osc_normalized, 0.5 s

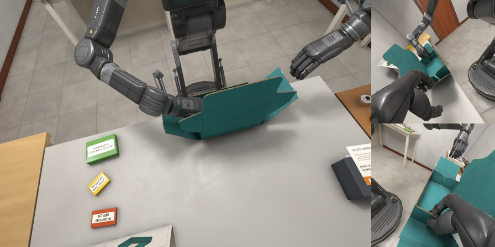R 413 -113 852, -20 4 -98, 6 100 3, 0, tips 16 39 124, 24 51 126, 5 51 122, -9 30 78, -18 32 72. L 403 273 954, 1 -9 -100, -5 99 -9, 49, tips 15 -15 124, 21 -78 125, 4 -80 125, -12 -79 122, -27 -82 110. Base. Camera 797 -138 1467, -49 -2 -87, 18 98 -12

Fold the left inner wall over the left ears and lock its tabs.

[0.000, 0.000, 0.000, 0.000, 0.000, 0.000, 1.00, 0.000, 0.000, 0.000, 0.000, 0.000, 0.000, 0.000, 0.000, 0.000, 0.000, 0.000, 0.000, 0.000, 0.000, 0.000, -0.004, 0.047, -0.290, 0.000, 0.000, 0.000, 0.07, 0.000, 0.005, 0.004, 0.000, -0.010, 0.004, 0.000, 0.019, -0.003, 0.000, 0.000, 0.000, 0.000, 0.007, 0.000, 0.000, 0.000, 0.000]
